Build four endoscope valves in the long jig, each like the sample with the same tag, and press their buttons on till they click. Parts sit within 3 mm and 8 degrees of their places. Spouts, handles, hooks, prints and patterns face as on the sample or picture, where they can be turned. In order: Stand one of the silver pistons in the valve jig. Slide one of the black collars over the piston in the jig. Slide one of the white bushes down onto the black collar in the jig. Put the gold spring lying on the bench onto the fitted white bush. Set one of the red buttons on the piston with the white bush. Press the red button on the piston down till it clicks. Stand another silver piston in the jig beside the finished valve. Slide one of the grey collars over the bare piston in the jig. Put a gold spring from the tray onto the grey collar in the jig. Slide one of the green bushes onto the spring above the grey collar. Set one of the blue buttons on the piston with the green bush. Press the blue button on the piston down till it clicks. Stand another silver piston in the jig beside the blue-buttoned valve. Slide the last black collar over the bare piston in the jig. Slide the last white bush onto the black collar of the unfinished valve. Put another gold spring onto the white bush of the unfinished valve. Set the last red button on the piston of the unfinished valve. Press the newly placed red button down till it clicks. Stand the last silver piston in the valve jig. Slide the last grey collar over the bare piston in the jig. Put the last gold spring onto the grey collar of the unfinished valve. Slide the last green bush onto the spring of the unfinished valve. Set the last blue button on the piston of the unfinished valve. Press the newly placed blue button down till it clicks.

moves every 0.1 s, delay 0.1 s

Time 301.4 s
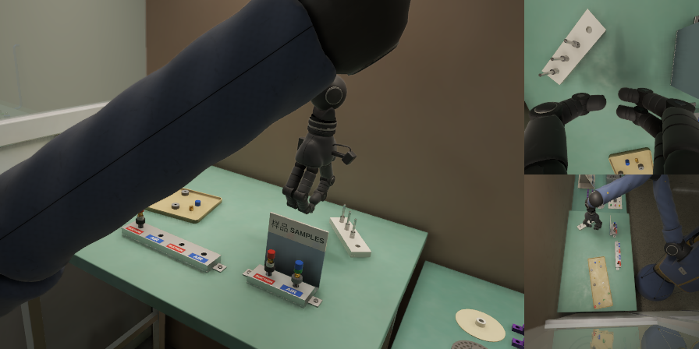C522 R542604464499600500435499424016t500480659i515519660m485519660e518499357

R544502501
R537503501500502499500
R526505501
R516506501501501499500
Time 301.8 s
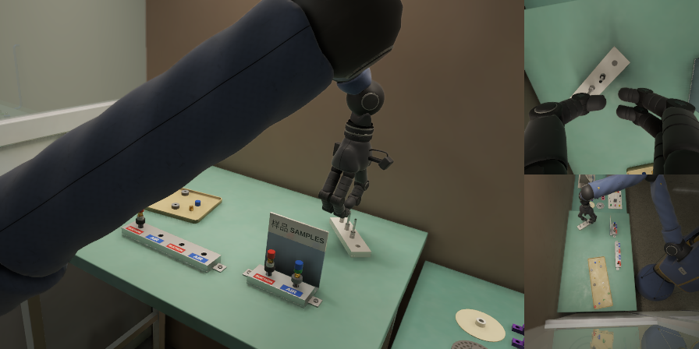C522 R560606466499600499432499426016t500480659i515519660m485519660e519501364

R507503500
hold
R499498499500500499500
hold
